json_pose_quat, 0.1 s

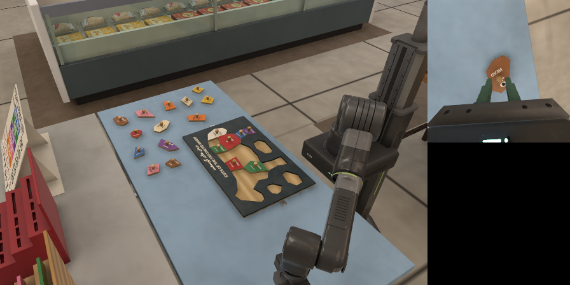R 653 387 53, 0 0 -100, 21 98 0, 28. Base. Camera 1024 684 945, -36 -68 -64, -88 47 -1
{"arm": {"position": [0.653, 0.387, 0.053], "rotation": [0.001, -0.108, -0.994, 0.002], "gripper": 0.028}, "base": [0.000, 0.000, 0.000]}

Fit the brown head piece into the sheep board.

{"arm": {"position": [0.653, 0.388, 0.036]}}
